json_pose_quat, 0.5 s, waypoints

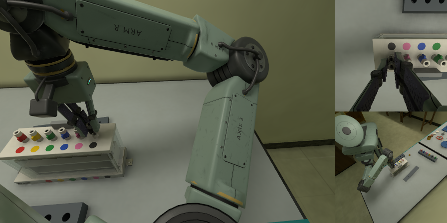R 352 299 201, 0 0 -100, -50 86 0, 12. Base. Head 26 46. Camera 228 35 481, 62 30 -72, 44 -90 0
{"arm": {"position": [0.352, 0.299, 0.201], "rotation": [0.000, -0.261, 0.965, 0.001], "gripper": 0.012}, "base": [0.000, 0.000, 0.000], "head": [0.453, 0.803]}

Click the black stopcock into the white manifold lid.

{"arm": {"position": [0.352, 0.299, 0.191], "rotation": [0.000, -0.256, 0.967, 0.001], "gripper": 0.007}}
